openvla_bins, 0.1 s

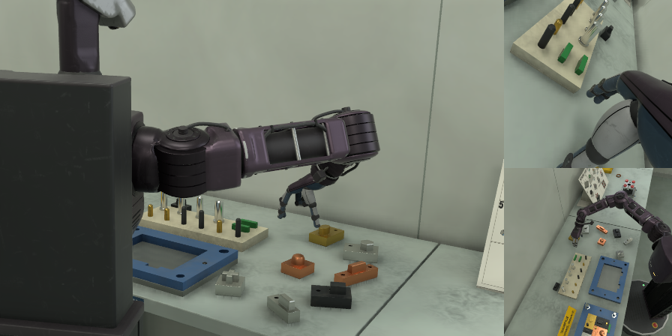R 108 116 1543, -3 97 25, -78 -18 61, 81, tips 13 -9 104, 20 87 105, 5 89 105, -9 34 56, -18 32 51. Base. Camera 1371, 3 -97 -25

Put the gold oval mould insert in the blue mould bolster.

138 127 132 128 129 128 204 128 128 128 128 129 128 128 127 128 128 128 128 128 128 128 128 128 128
